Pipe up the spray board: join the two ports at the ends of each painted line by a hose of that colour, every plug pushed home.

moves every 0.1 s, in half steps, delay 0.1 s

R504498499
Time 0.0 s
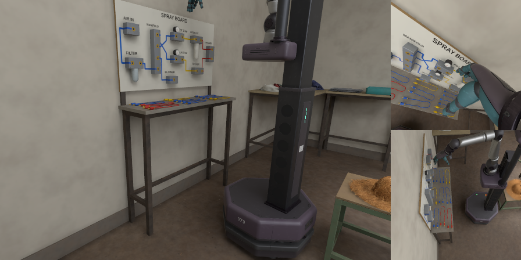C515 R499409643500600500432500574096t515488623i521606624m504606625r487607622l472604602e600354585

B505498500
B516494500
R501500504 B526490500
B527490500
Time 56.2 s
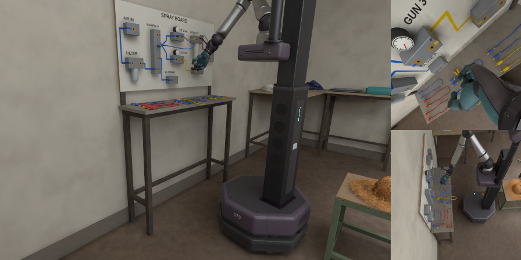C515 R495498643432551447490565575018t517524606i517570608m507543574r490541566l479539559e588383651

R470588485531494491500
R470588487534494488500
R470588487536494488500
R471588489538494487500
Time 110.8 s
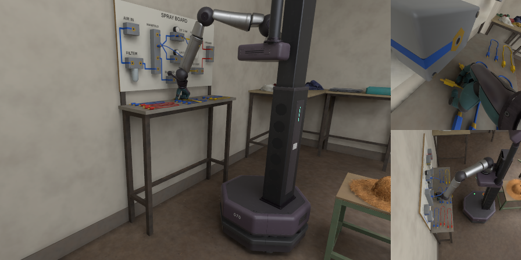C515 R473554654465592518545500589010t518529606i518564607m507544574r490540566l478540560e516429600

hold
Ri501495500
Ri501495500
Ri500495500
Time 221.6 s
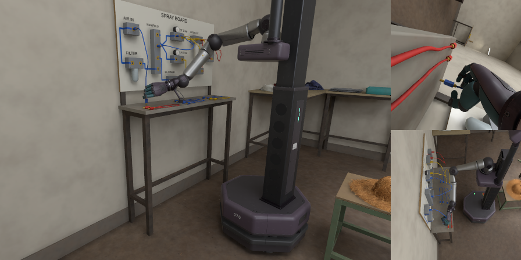C515 R431540579410536525473501404013t517527607i517567608m506544574r490540566l479539559e532458638

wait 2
Rt500504500i500495500
hold
Ri500495500
Rt500502500i500495500
Rt500502500i500495500
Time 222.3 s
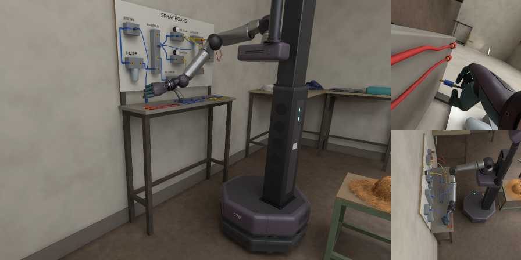C515 R431539579410536525474501404007t517530607i518562608m506544574r490540566l479539559e532458638

Rt500502500i500495500
Rt501503500i501495500
Rt501504500i501495500
Rt500504500i501495500
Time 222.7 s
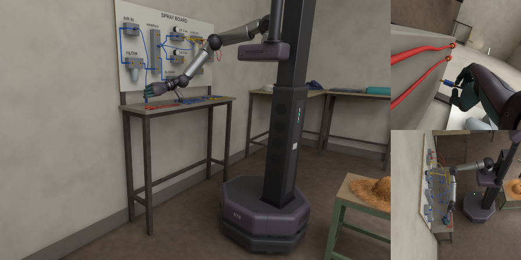C515 R431539579410536525474501404002t517533607i518556608m506544574r490540566l479539559e532458638

Rt500500499i500499499
Rt500503497i500496497m500500499r500500499
Rt501507495i501492495m500500497r500500497l500500497
Rt501510495i502490495l501500497
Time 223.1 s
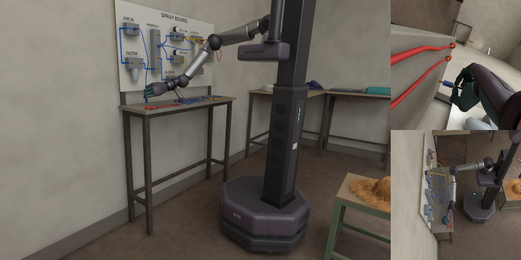C515 R431539579410536525474501404000t518535606i519554608m506544574r490540566l479539559e532458638

R503496501m500500497r500500497
R503490501m500500497r500500497l501501498
R503480501m500500497l501501498
R502470499t500507497i501494497m500500497r500500497l500500498
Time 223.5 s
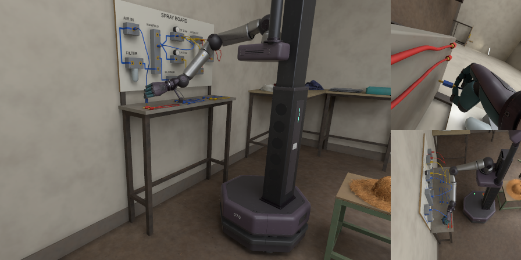C515 R431539579410536525474501404000t518535606i519552607m507544570r490540562l479540556e532458638

R502462499t500505498i501496498m500500497r500500497l500500498
R504458499m500500497l500500498
R504466499m500500497r500501498l500501498
Rm500501498
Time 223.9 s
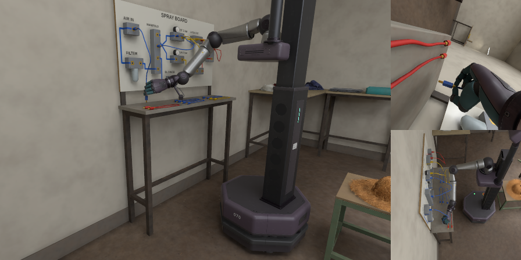C515 R431534579410536525474501404000t517535606i519552608m507544566r490540559l479540553e531454639

hold
Rm500501499r500501499
hold
hold
R518488504506500506500r499502499
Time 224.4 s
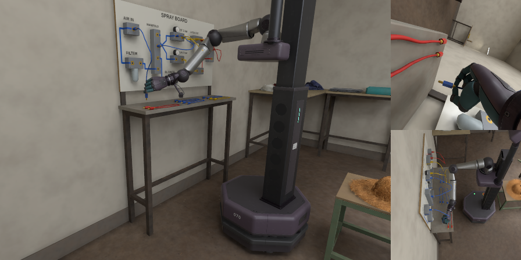C515 R431532579410536525474501404000t517535606i520552608m507545564r490541557l478541552e531452640

R539478508511500513500
R565466511520498523500
R587462514525498529500e517470526
R608456520531496534500
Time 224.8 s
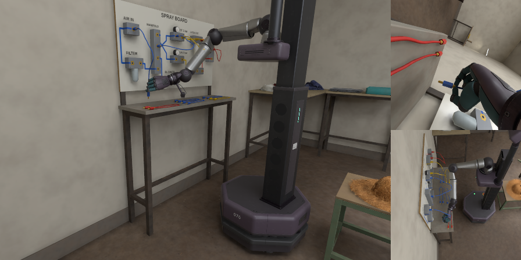C515 R435529580408530526474504404000t517535606i520552608m507545564r490543556l478541552e532450641

R622454522532496538500t501506497i501494497
R631452525535496539500t501507497l500501499
R634450522535496539500t501508496i501493496
R634444522535496539500t501509496i501492495m500500499
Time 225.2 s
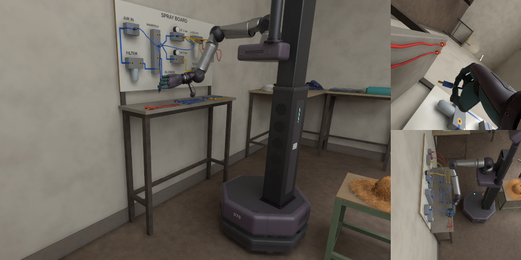C515 R450523582404510527474514404000t518535606i520552608m507545563r490543556l478541552e537445647

R629438519533498540500t501510495i501491494e532484531
R610422513533498540500
R582410506533496540500t501510495
R521410493535496539500
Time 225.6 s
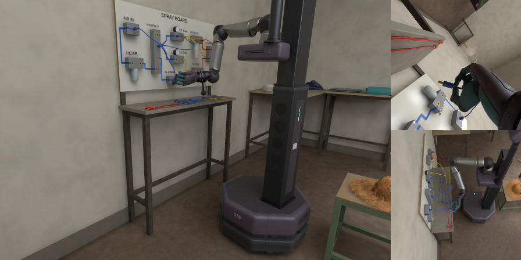C515 R472512586405483524472527408000t517536606i519552608m507545563r490543556l478542551e543442653

R459420485535496539500
R407438477535496539500
R379454474535496541500t501507497i501493496r500500499e444496443
R369466475533496540500t501504498i501495498e443506439
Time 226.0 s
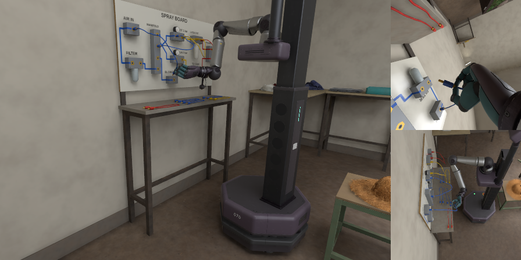C515 R471498584410460517467537413000t517536606i519552608m507545563r490543556l478542551e541437651

R365474477533496540500t501506498i501494497e441514432
R364478479533496540500t501507497
R363482482534496537500t502508496i502492495
R372486485534496537500t502509496
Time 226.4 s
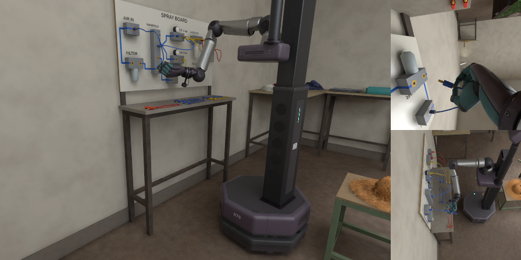C515 R452493580419441507461543419000t517536607i519552608m507545563r490543556l478542551e532439641

R384490489531496534500t502510495i502491494
R405494495527498529500i500490494
R426496500520498523500
R454498501t502510495
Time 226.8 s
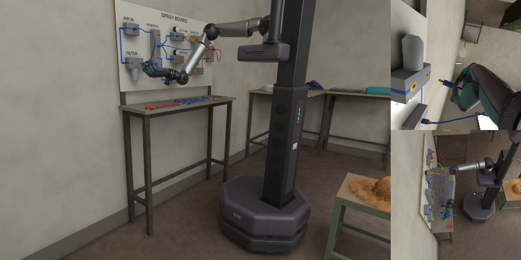C515 R431491577434425493452549427000t517536606i519552608m507545563r490543556l478542551e525445631

Rt502509496i502492495
R494498500503500501500t501506497i501494496
Rt501505498i501495497
Rm500500501
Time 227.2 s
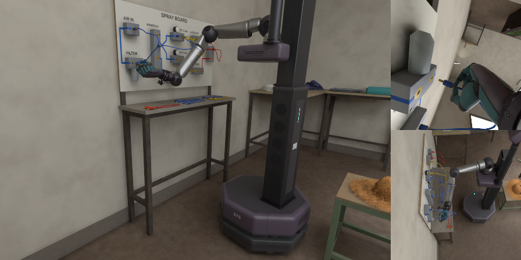C515 R425491577439422488450550429000t517536606i519552608m507545563r490543556l478542551e523448627

Rr500500501
hold
hold
R499498503503500503500
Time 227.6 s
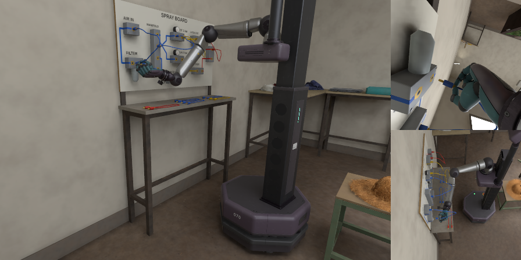C515 R425491577439422488450550429000t517536607i519552608m507545563r490543556l478542551e523448627

R495500504507498508500
R492502507510498511500
R490502508510498511500
R490500508507498508500
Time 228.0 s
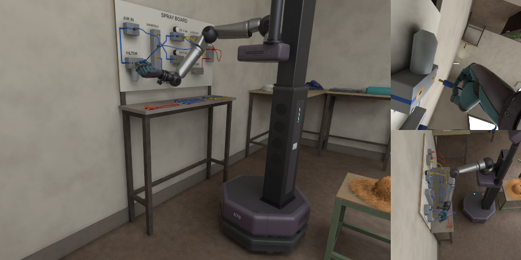C515 R424491578441420486449550431000t517536607i519552608m507545563r490543556l478542551e523449626

R491500510
R489498510
R491498511
R491498510
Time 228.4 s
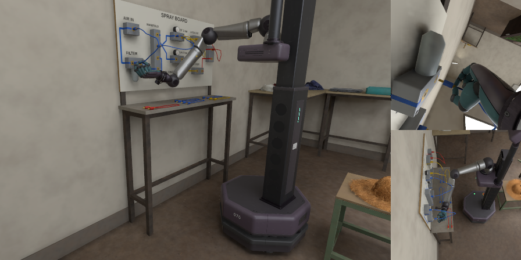C515 R422491579444419483448551432000t517536607i519552608m507545563r490543556l478542551e523451625

R492498509
R492498509e496502489
R494498508
hold
